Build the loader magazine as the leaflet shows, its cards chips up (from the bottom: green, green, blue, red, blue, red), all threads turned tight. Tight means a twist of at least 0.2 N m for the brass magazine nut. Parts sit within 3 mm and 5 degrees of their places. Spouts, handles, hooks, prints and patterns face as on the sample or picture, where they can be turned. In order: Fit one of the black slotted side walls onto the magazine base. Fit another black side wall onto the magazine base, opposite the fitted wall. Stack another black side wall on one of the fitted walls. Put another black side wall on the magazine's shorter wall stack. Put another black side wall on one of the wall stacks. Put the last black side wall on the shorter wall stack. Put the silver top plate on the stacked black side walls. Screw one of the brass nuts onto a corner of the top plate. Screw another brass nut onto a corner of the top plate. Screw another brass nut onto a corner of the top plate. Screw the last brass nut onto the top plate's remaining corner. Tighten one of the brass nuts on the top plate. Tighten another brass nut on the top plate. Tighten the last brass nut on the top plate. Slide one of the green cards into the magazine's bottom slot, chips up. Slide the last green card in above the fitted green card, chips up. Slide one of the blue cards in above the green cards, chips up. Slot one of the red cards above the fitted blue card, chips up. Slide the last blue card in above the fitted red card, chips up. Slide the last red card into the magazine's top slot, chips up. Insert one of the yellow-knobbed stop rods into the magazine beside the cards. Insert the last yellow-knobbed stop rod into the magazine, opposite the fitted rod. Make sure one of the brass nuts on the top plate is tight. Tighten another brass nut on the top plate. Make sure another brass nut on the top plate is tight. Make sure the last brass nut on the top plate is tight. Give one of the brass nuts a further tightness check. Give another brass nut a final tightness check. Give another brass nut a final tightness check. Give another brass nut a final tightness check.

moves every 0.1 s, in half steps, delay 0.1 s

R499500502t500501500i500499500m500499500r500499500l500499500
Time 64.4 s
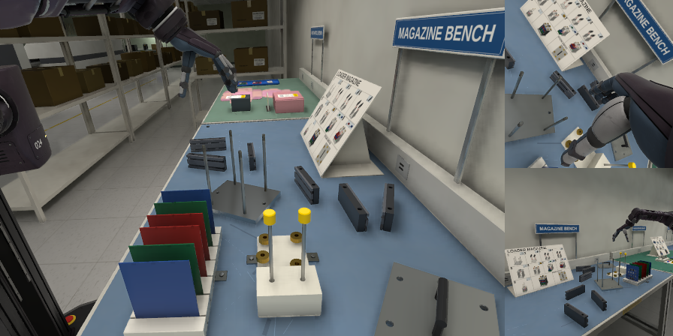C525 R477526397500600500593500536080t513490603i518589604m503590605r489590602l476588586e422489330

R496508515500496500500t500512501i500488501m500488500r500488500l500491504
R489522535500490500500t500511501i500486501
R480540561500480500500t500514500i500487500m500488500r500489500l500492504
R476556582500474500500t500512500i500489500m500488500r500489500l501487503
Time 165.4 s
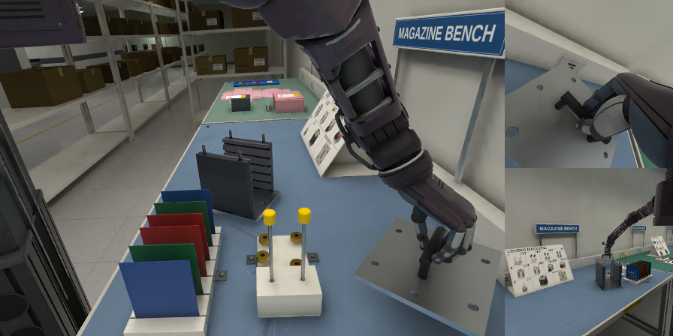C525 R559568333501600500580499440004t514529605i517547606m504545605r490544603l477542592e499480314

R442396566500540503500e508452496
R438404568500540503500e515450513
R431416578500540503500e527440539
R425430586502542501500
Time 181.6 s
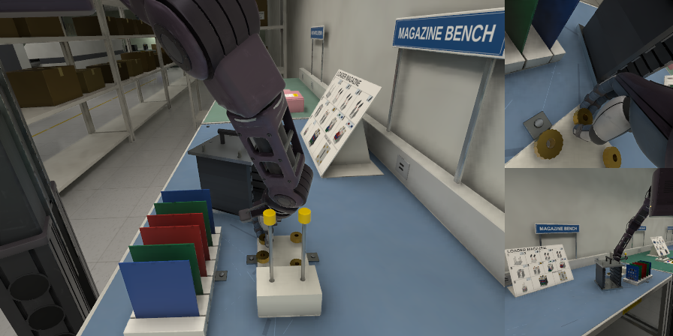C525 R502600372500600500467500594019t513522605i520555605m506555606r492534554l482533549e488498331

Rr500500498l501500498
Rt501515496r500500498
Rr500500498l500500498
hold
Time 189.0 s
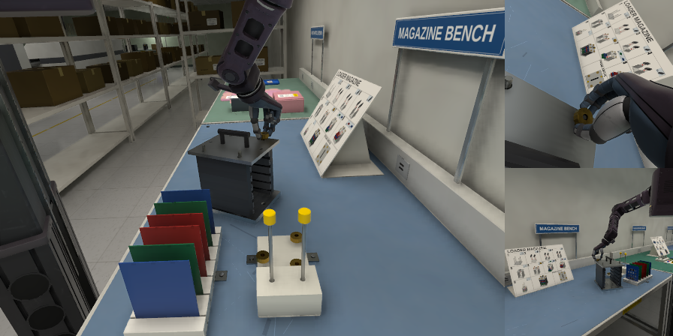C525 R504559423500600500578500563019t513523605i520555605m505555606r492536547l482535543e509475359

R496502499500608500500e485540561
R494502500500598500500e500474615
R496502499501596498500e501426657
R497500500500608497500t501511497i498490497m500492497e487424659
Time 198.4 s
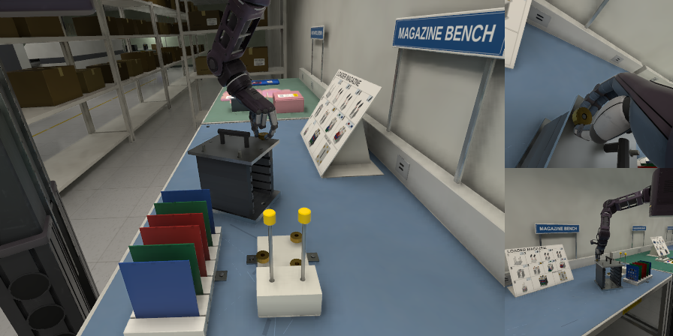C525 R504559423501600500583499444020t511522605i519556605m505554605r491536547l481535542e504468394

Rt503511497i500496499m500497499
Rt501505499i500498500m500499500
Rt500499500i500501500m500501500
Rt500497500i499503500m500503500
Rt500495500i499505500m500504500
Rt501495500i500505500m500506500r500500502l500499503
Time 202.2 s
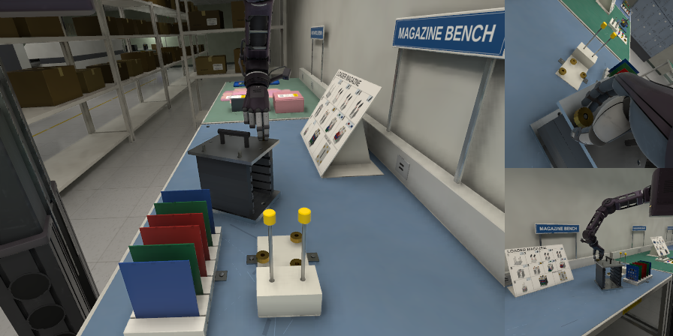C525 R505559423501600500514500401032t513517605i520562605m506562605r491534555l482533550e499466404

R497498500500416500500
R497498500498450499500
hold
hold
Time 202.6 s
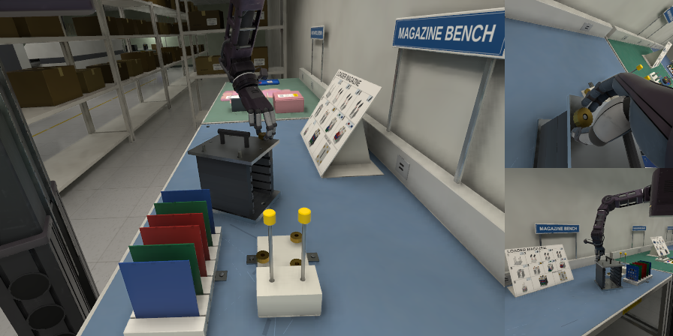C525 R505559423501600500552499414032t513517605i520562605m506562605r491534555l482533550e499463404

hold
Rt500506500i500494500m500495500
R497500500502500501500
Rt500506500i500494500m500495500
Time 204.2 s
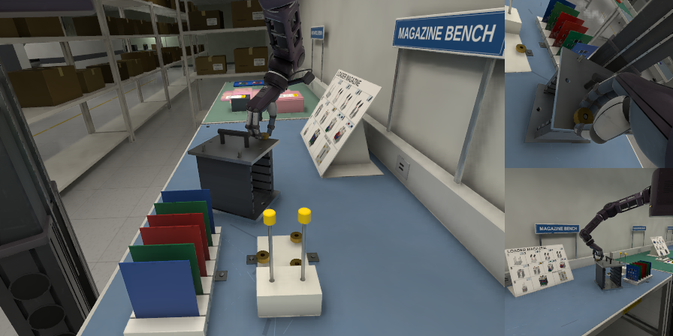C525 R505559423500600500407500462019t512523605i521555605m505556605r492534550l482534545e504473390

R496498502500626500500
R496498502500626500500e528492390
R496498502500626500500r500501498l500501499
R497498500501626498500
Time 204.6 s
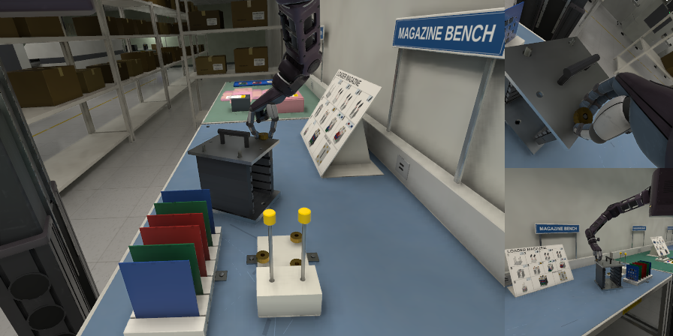C525 R505559423500600500409500542019t513523605i521555605m505556605r492534549l482534544e509471371

R497498503500628500500
R497498503500630500500
R496498505502630501500
R498498506503628500500e508452525
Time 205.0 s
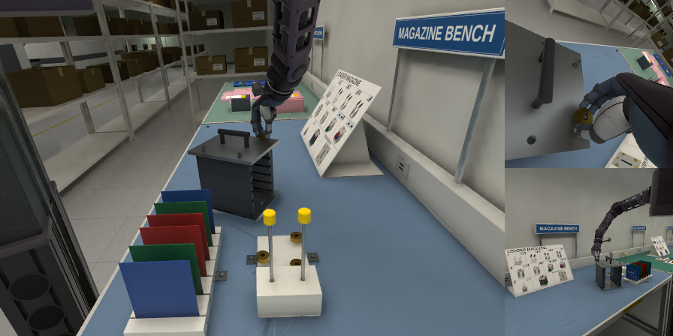C525 R504559423500600499471500596019t513523605i521555605m505555605r492535548l482535543e512463361

R498498506503628500500e503480521
R500500503500628497500i498496499m500497499r500501499e497524495
R499500502498628499500e486572470
R500500500497626500500
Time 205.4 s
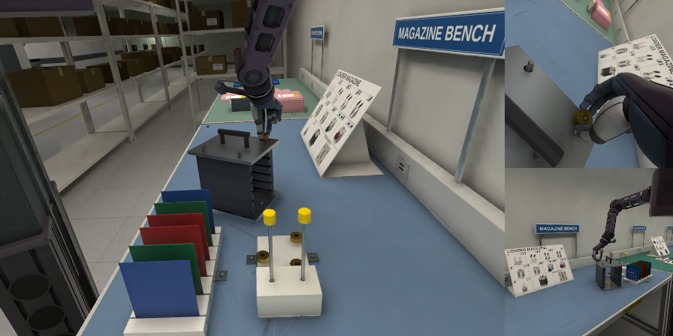C525 R504559424500600501552499586020t512521605i520554605m505555605r492535547l482535543e511466362

R500500500497624500500t503515496r500501500
R499500502498624499500
R495502503497620500500e485526589
R496502502499620502500e490460651
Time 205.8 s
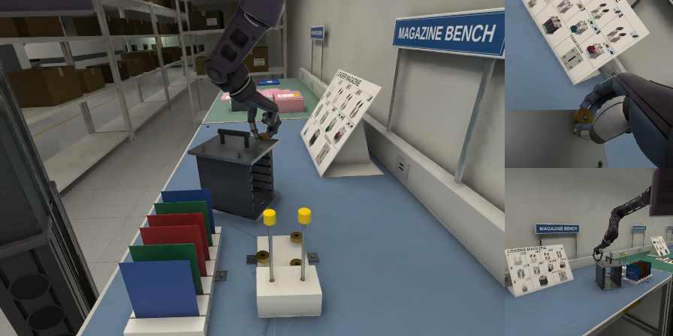C525 R504559423499600500597501523019t513524604i520556605m505556605r492536547l482535543e507478367

R500500503498622499500t502511497i499492498m500494498e485428673
R502498501498608496500e477446630
R500498503498586496500e477476577
R499498502498552499500
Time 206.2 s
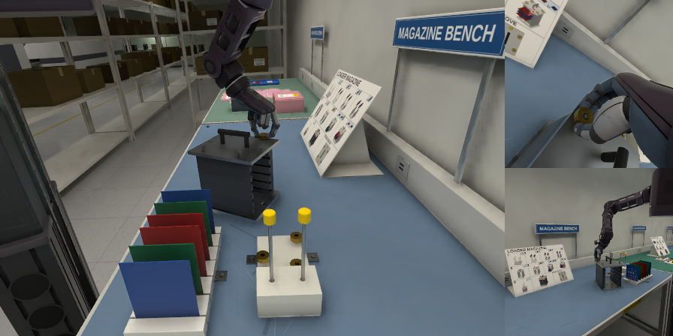C525 R504559423500600500589500454019t513523604i520556605m505556605r492536547l482535543e504468392

R500498500500524500500
hold
hold
hold
Rt501508498i499496499m500498499
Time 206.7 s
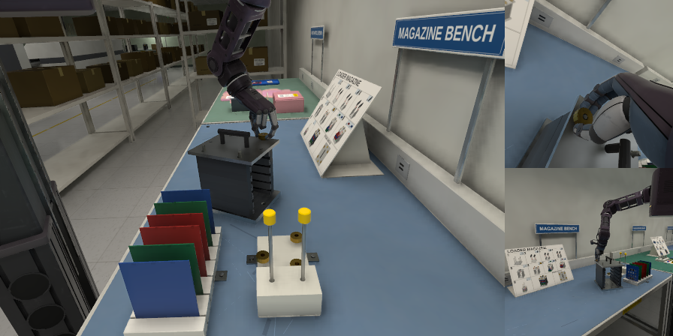C525 R505559423500600500584500445021t513522605i520555605m505556605r492536547l482535543e504468393

Rt500501500i500499500m500499500
Rt500498500i500502500m500502500
Rt500496500i500504500m500504500
Rt500495500i500506500m500506500r500499501l500500501
Rr500500503l501498502
Rt500498500r500498505l500499504
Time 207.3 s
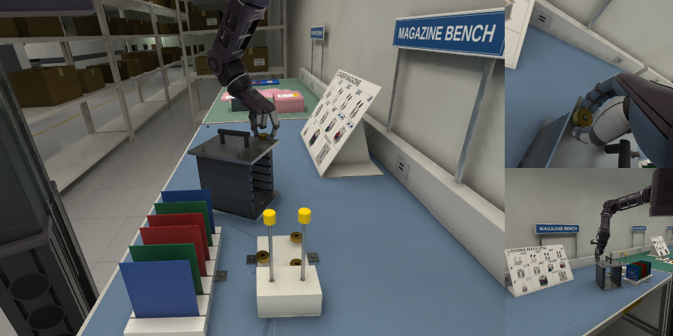C525 R505559423500600500584500445031t512517605i520561605m505561605r492536548l482534544e504468393

Rr500499503l500499503
R496500502500492500500r500498503
R496500502500470500500r500499503l500500501e502486504
R497500500500440500500l500500501e510486485
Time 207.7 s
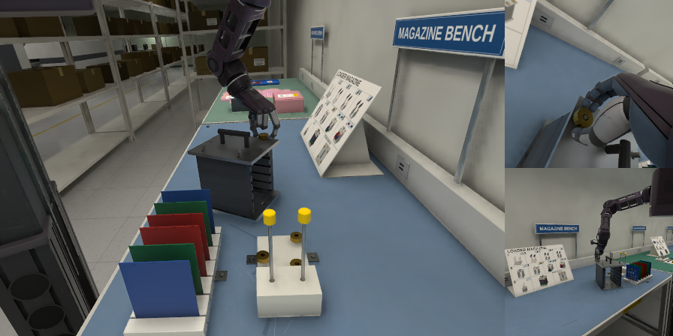C525 R504559423500600500587500451032t512516605i520562606m505562605r492534553l482533547e504468393

R498500499500408500500l500500501e521496450
R498500499500386500500t500501500r500500502l501500503e528508417
R498500499500374500500e530514387
R497498500500372500500e525514372
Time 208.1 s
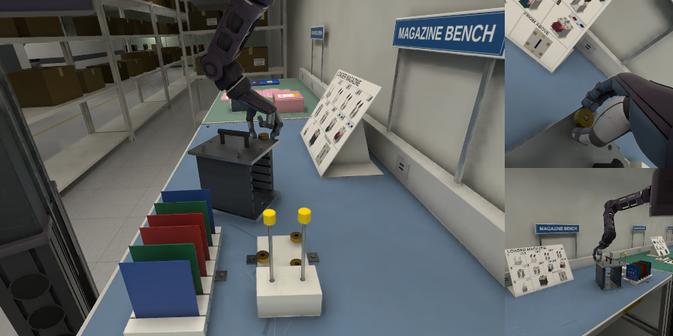C525 R505559423500600500599500516032t513517605i520562606m505562605r492533555l482533550e508468381

R497498500500370500500e516514367
R497498500501372498500e509500384
R499498502501370498500
R499498502503370500500
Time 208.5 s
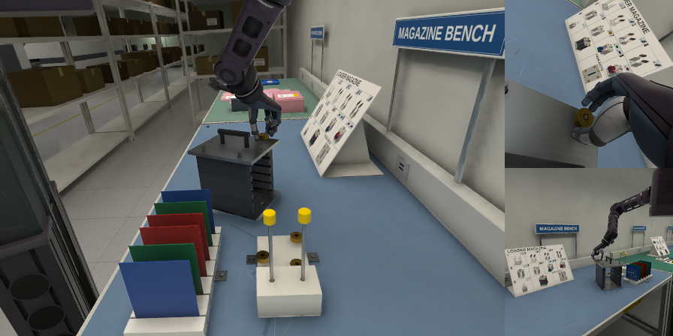C525 R504559423500600499555500584032t513517605i520562606m505562605r492533556l482533550e511468361

R499498502502370501500
R499500502500372500500
R499498502500370500500
R499498502500372500500e497510537
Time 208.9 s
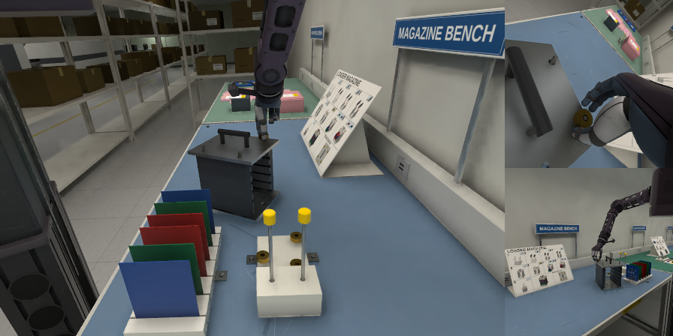C525 R504559424501600500473500596032t513517605i520562606m505562605r492533556l482533550e512462363

R497498500499372502500e492536538
R497500497497374500500e487550544
R498500496497374500500
R496500499498372499500e477542580
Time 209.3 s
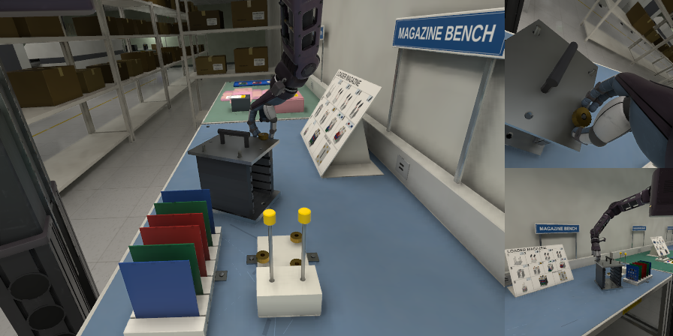C525 R505559423501600501411500545032t513517605i520562606m505562605r492533556l482533550e510469371

R496498502498372499500
R493500502497372500500
R496498502497374500500
R493498502499370502500
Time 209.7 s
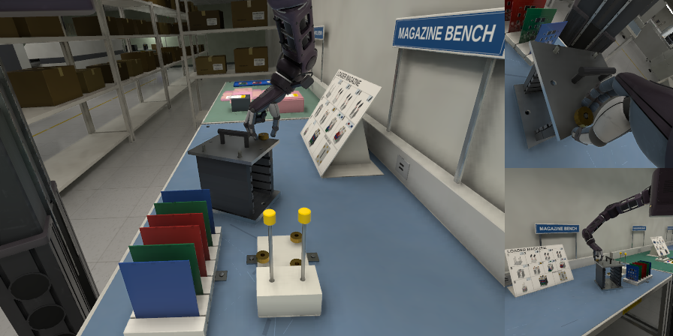C525 R505560423500600500407500464032t513517605i520562606m505562605r492533556l482533550e504474388

R496498502500372500500e471484575
R494498500498372499500
R497498500498372499500
R496498502498372499500e485462542
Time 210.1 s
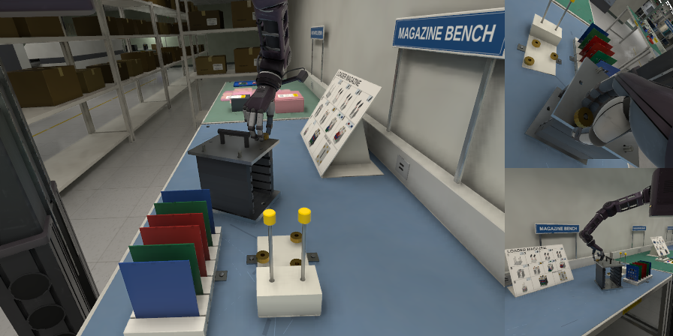C525 R505559423500600500464500407032t513517605i520562606m505562605r492533556l482533550e500470400

R497500500500372500500e492462528
R496500499500380500500e500468513
R496500499500404500500
R497498500500432500500
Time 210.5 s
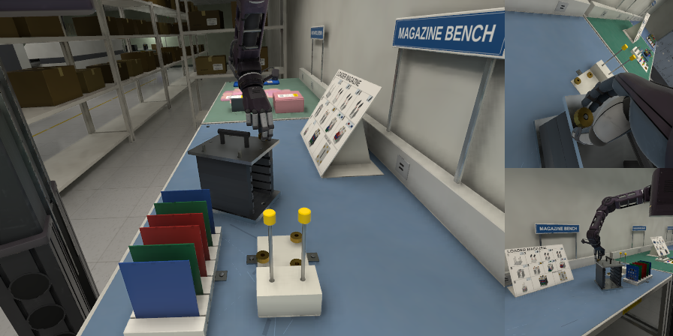C525 R504559423500600500539500408032t513517605i520562606m505562605r492533556l482533550e499464404

R497498500500466500500
hold
hold
hold
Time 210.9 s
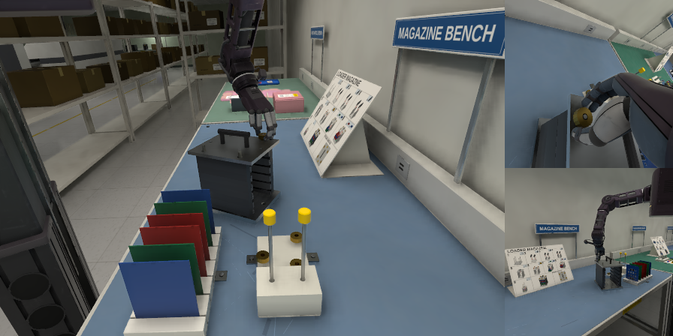C525 R504559423499600500553500415032t513517605i520562606m505562605r492533556l482533550e499463404

R499500502500500497500t500506500i500494500m500495500
hold
Rt500505500i500494500m500495500
R497498500500504500500t500500499i500494500m500495500
R497498500500524500500t500501500i500498500m500499500
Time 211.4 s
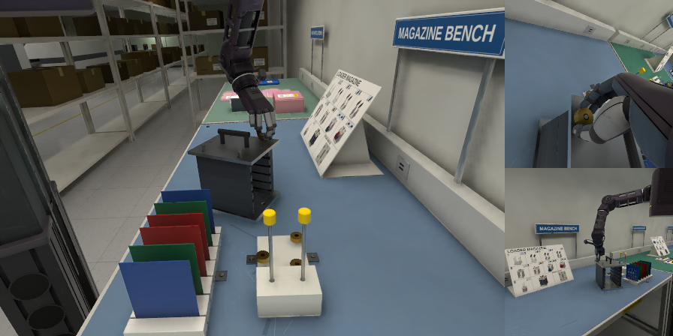C525 R505559423501600500553500415022t513521605i520556606m505557606r492533556l482533550e499463404

R497498500500550500500t500507499i499497499m500498499r500500499l500500499
R497500500501584498500t501512497i499496498m500496498r500500498l500500498
R497500500501608498500t502513496i499494498m500495498r500500497
R497500500500624500500l500500498e502536479
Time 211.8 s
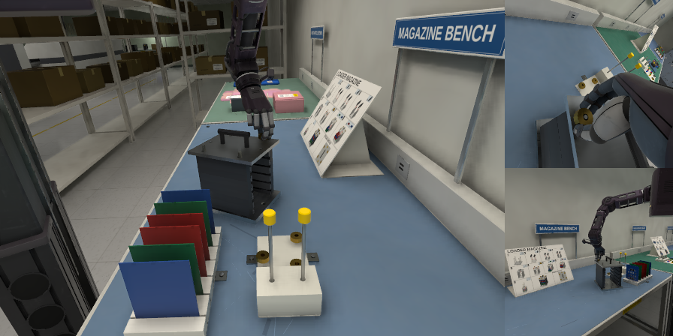C525 R505559423501600500518500402020t512523604i520555605m505556605r492533554l482533549e499467402

R497498500502626501500t503512497i499493498m500494498r500500498l501500498e507530477
R497498500502628501500t502512497r500500498
R497498500503626500500r500500498l500500498
R497500500501628498500e525510443
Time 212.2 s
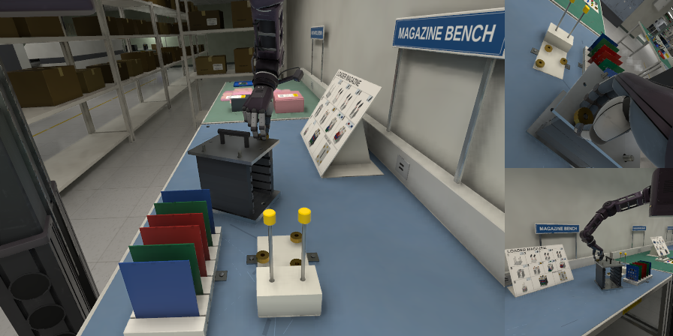C525 R505559423501600500440500420019t512523604i521555605m505556605r492533552l483533547e501473396

R497498500500626500500r500500498l500500498
R497498500502628501500
R499498502502628501500r500500498l500501498
R499498502503628500500
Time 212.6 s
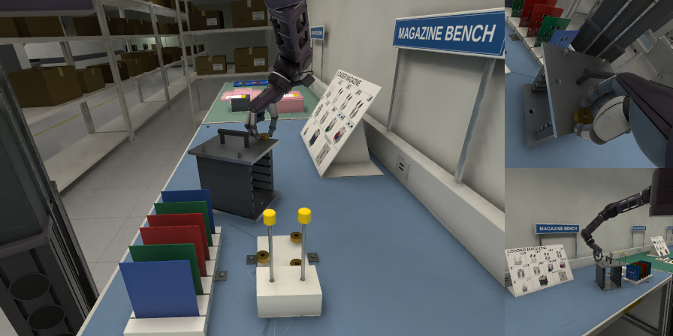C525 R505560423501600500400501491019t512523604i521555605m505556605r492533550l482533545e507472381

R497498503501626498500
R497498503501626498500t502512497i498492498r500501499l500501499e519470409
R497498503502626501500
R497500503502626501500
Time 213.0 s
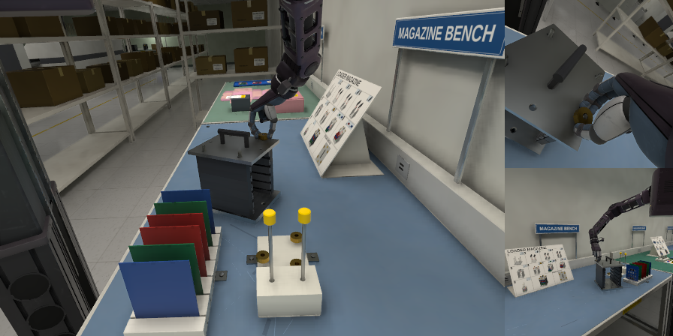C525 R505560423501600500426501567019t513523604i520555605m505556605r492534548l482535543e511468364

R496500505503628500500
R498498506503626500500i499493498r499501499
R499498504503628500500e503480518
R500498503501626498500e495526496
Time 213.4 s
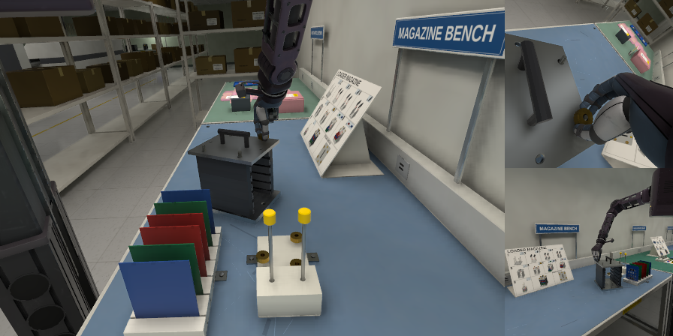C525 R504560423500600501500499600019t512522605i520554605m505555605r492535547l482535543e512461364

R500500503498626499500e486570470
R499500502498628499500e476600464
R500500500500628500500
R500500500500624500500e474576531
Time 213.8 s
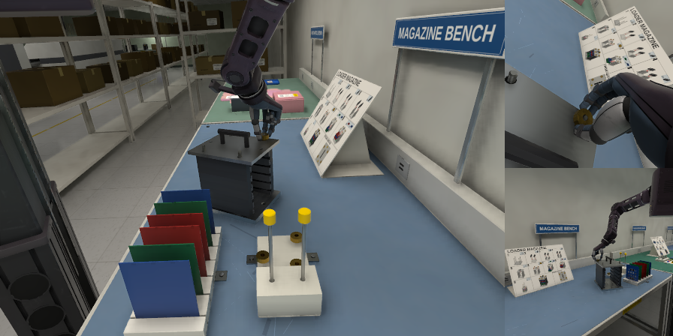C525 R504559423500600500574499568019t512522605i520554605m505555605r491535547l482535543e509475360

R495502503499616502500e488520592
R495502503499614502500e496454654
R499500502498618499500e488424676
R502498501498610496500e478442638
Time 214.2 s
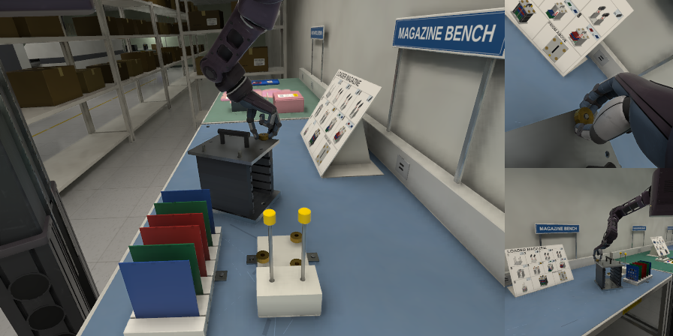C525 R504560423499600501600501498019t511524604i521555605m505556605r491535547l482535543e507472382

R500498500498590496500e476472587
R500498500498556499500t505512497r500501500
R498498499500526500500
Re498496506
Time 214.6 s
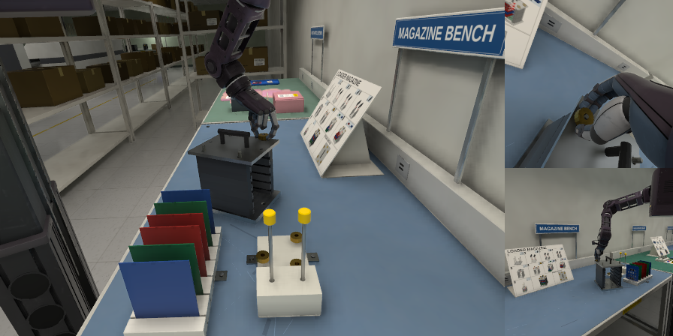C525 R504560424501600500585499448019t510523604i521555605m505556605r491535547l482535543e504469393

Rt507513497
hold
hold
Rt504508498i499496499m500496499
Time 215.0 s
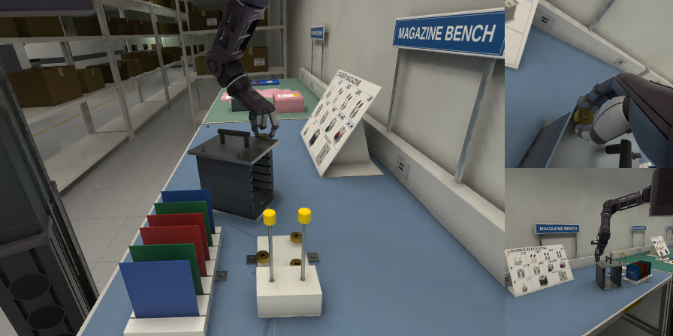C525 R504560423501600500585499447019t511523604i521555605m505556605r491536547l482535543e503468394

Rt501502500i500499500m500499500
R499500502500502500500t500498500i500502500m500502500
Rt500497500i500504500m500504500
R497500500t501494500i500507500m500507500r500500501l500500501
Rt501493500i499507500r500500503l500499503
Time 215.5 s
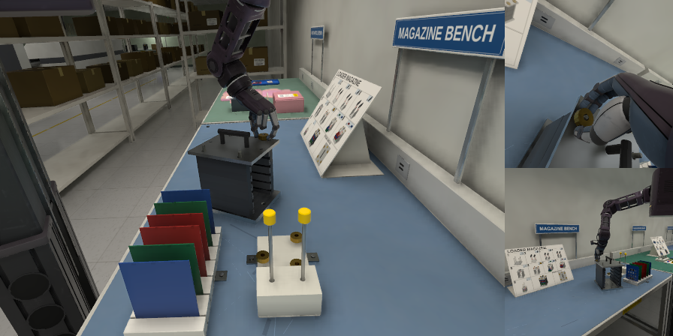C525 R505560423501600500585499447028t511519605i521559605m505560605r491536547l482535543e503468394

Rt501495500r500499503l500499502
Rt501498500r500498505l501498504
Rt501500500r500499504l500500503
Rr500499504
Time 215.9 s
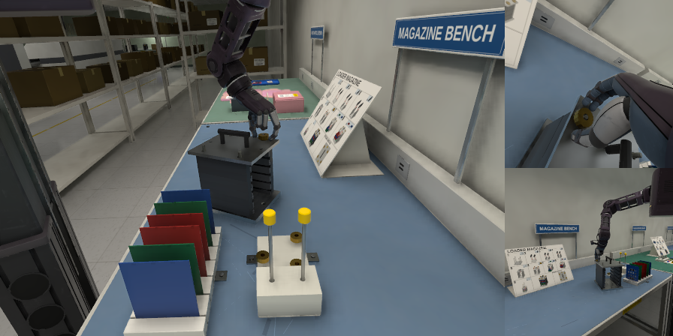C525 R505560423501600500585500447036t512515605i520564605m505564605r492534553l482533547e503468394

R499496502500494500500r500500502l500500501
R499486502500480500500r500500502l500500501
R498474499500462500500
R498460496500440500500l500500501
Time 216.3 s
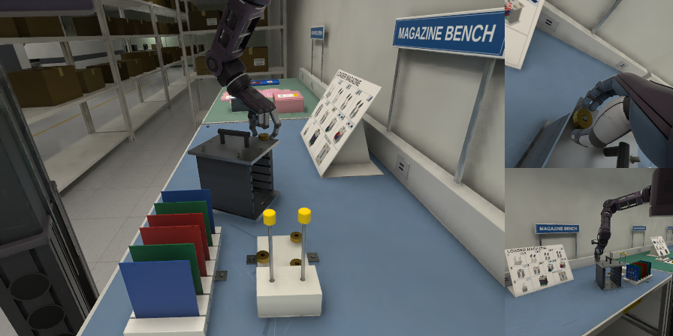C525 R505558423501600500590500457036t512515605i520564605m505564605r492534555l481534549e505466393

R502450486498426499500e528448451
R509444458498422499500e536442417
R518450426500430500500e538454375
R524468400500448500500e530480337
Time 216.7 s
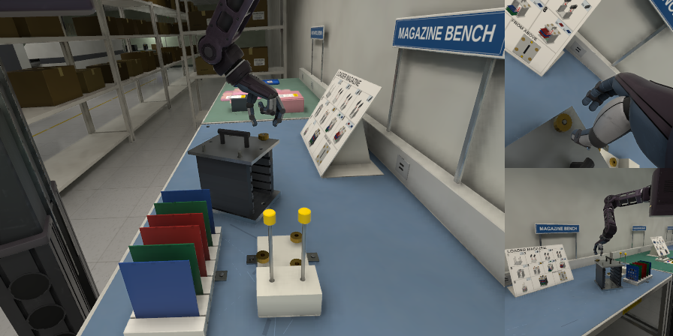C525 R507548416501600500600499504036t512515605i520564605m505564605r492534556l481534549e511455379

R526496389500464500500e513512320
R526526389500474500500e492538323
R524556400500476500500e474554345
R523580414500478500500e461570373
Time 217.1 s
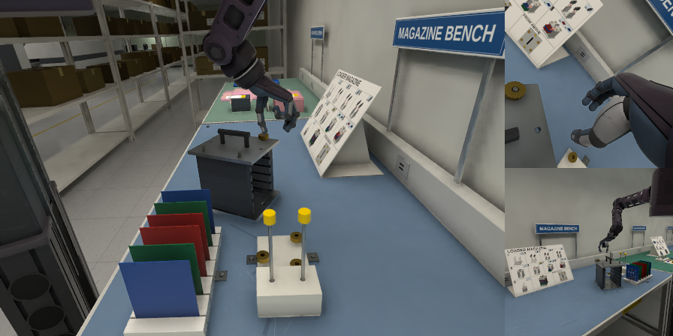C525 R512551396500600500597500524036t512515605i520564605m505564605r492534556l481534549e511461347

R520596423500478500500e455574399
R518606432500478500500e452576423
R518608439501478498500e452574442
R516606440501480498500e455572460
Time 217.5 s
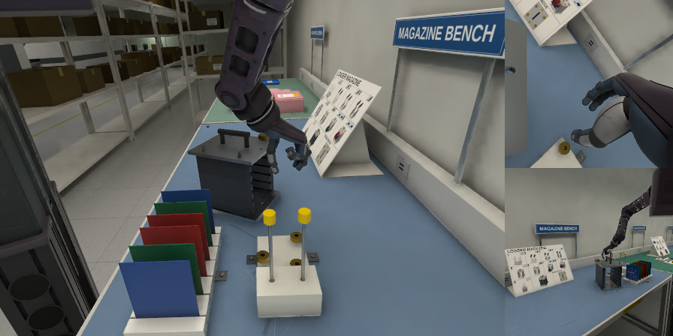C525 R516570382500600500592500539036t512515605i520564605m505564605r492534556l481534549e502474331

R514596446501482498500e463560479
R512580455500486500500
R509558471500490500500
R504534485
